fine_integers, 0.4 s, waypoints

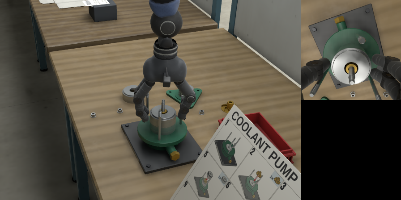R 188 -802 107, 0 0 -100, 6 100 0, 78, tips 0 -51 177, 15 49 178, -15 49 178. Base. Camera -749 -729 752, 84 -3 -54, -3 -100 1
18788,-80245,10736,966,31352,-41,7776,0,-5116,17667,1517,4903,17786,-1517,4917,17818,0,0,0

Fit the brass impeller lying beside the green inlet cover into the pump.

18789,-80218,11160,966,31353,-44,8320,0,-5386,17649,1517,5239,17789,-1517,5253,17820,-1,4,1
